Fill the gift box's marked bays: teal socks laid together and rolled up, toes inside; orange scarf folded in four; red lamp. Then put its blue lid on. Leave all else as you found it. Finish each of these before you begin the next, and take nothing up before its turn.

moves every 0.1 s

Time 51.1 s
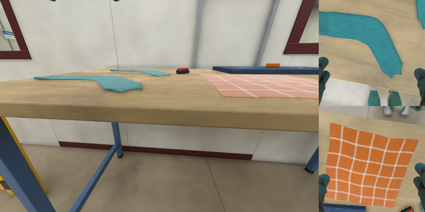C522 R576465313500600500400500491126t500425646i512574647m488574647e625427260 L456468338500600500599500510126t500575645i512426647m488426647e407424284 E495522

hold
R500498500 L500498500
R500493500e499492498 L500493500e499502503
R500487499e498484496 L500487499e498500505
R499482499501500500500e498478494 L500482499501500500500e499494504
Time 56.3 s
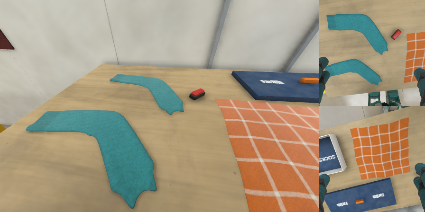C539 R601467273501600500405501530126t500425646i512574647m488574647e605411198 L501471343500600500596500471126t500575645i512426647m488426647e443436302 E518539

B526512464
B515507479
hold
hold
hold
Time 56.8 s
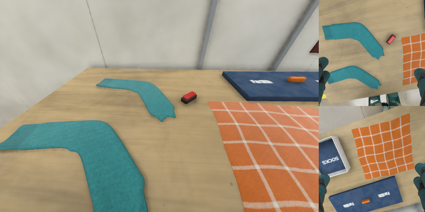C539 R601467273501600501405500530126t500425646i512574647m488574647e605412199 L501470343500600500596500471126t500575645i512426647m488426647e443436303 E518539

hold
hold
hold
hold
hold
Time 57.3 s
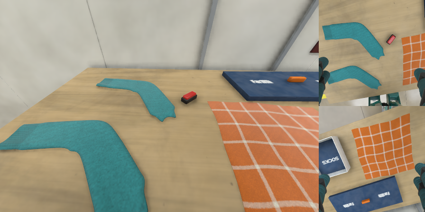C539 R601467273501600500405501530126t500425646i512574647m488574647e605411199 L501470343500600500596500471126t500575645i512426647m488426647e443436303 E518539

hold
hold
Rt500507500i500494500m500494500 L494507503t500493500i500507500m500507500e493500500
Rt500512500i500488500m500488500e503503500 L487515506500499500500t500488500i500512500m500512500e485500500
R499499500t500511500i500489500m500489500 L479524510500498500500t500489500i500511500m500511500e479506502
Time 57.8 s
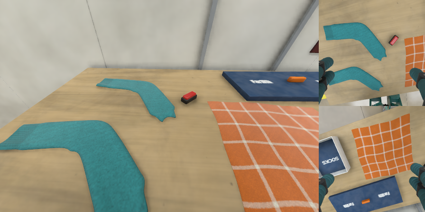C539 R601467273501600500405501530118t500432646i512567647m488567647e605412199 L498474344500600500596500472118t500568646i512433647m488433647e439436303 E518539

Rt500509499i500490499m500490499e505505501 L474531513t500491500i500511500m500511500
R500498500t500507500i500489500m500489500 L471535515500498500500t500493500i500511500m500511500
Rt500506500i500489500m500489500e504504501 L470537514t500494500i500511500m500511500
Rt500506500i500488500m500488500 L469536514500498500500t500494500i500511500m500511500
R500499500t500506500i500489500m500489500e504504501 L469537515500498500500t500494500i500511500m500511500
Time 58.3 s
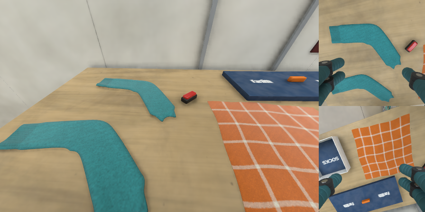C539 R601466273501600501405500530088t500444646i512550647m488550647e607414199 L482493351500600500597500475089t500556646i512450647m488450647e425445304 E518539

Rt500507500i500489500m500489500e505505502 L469537515500498500500t500493500i500511500m500511500
Rt500508500i500488500m500488500 L469537515500498500500t500492500i500511500m500511500
Rt500509500i500488500m500488500 L470538515500498499500t500491500i500512500m500512500
Rt500509500i500488500m500488500 L469538515500498500500t500491500i500512500m500512500
Rt500509500i500495500m500495500 L469537515501498500500t500491500i500505500m500505500
